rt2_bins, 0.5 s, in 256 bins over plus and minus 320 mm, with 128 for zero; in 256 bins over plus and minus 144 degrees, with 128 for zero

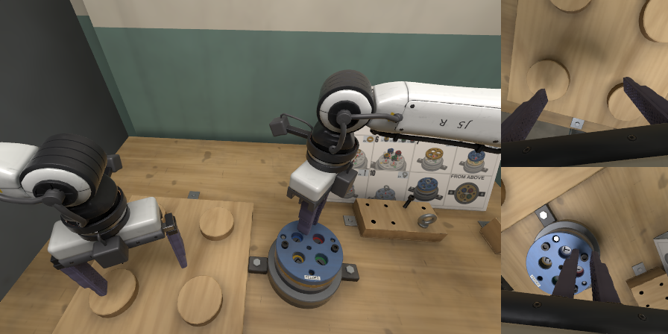R 420 -102 105, -1 0 -100, 77 -64 -1, 20. L 326 203 70, 0 0 -100, 38 -92 0, 128. Base. Camera 153 3 502, 73 3 -68, 3 -100 0

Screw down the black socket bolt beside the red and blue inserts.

0 128 128 128 128 128 129 255 128 128 128 128 128 128 0 128 128 128
